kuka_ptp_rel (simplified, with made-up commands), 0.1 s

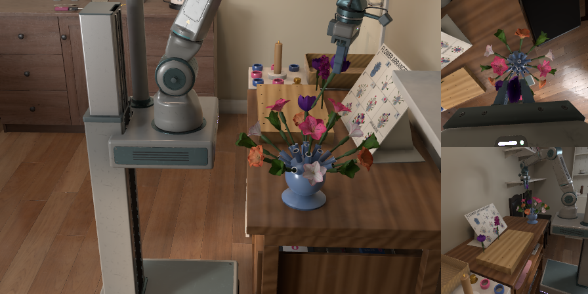R joints 2 17 -24 89 6 82 -5, 492 -165 397, -11 3 -99, -37 -93 1, 24. Torso joints 529. Base. Camera 242 -1600 889, -3 89 -45, 100 4 0

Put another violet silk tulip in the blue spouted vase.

PTP_REL {A1 0.78, A2 2.22, A3 -1.00, A4 -0.09, A5 1.65, A6 -2.26, A7 -0.15}
GRIP(14.9)
